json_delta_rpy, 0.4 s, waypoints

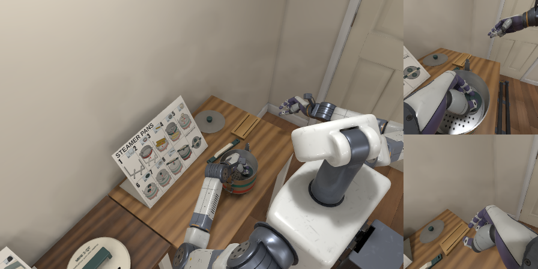R 464 -498 199, 62 44 -64, 58 -82 0, 12, tips 15 28 125, 15 66 125, 7 44 74, -10 40 66, -21 39 60. L 400 -187 113, -43 -47 -77, -74 67 0, 2, tips 16 -34 124, 16 -57 126, 6 -44 66, -10 -42 59, -22 -40 54. Base. Camera -30 459 1233, 48 -44 -76, -70 -71 -3

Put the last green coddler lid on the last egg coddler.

{"right": {"position": {"x": 69.1, "y": 32.2, "z": -25.4}, "rotation": {"roll": -0.6, "pitch": 0.4, "yaw": -0.7}, "grip": 0.30, "thumb": {"thumb_x": 0.1, "thumb_y": -11.6, "thumb_z": 0.0}, "index": {"index_x": 0.0, "index_y": 11.6, "index_z": 0.7}, "middle": {"middle_x": 0.0, "middle_y": -0.1, "middle_z": 0.0}, "ring": {"ring_x": 0.0, "ring_y": 0.0, "ring_z": 0.4}, "little": {"little_x": 0.3, "little_y": 0.1, "little_z": 0.3}}, "left": {"position": {"x": 0.7, "y": -0.1, "z": -0.3}, "grip": 0.10, "thumb": {"thumb_x": -0.2, "thumb_y": 6.0, "thumb_z": 0.3}, "index": {"index_x": -1.1, "index_y": -5.6, "index_z": 0.2}, "middle": {"middle_x": 0.0, "middle_y": -0.5, "middle_z": -0.5}, "ring": {"ring_x": -0.1, "ring_y": 0.0, "ring_z": 0.0}, "little": {"little_x": 0.3, "little_y": 0.0, "little_z": 0.1}}, "base": {"forward": -0.1, "left": 0.2, "turn_left": 0.0}}
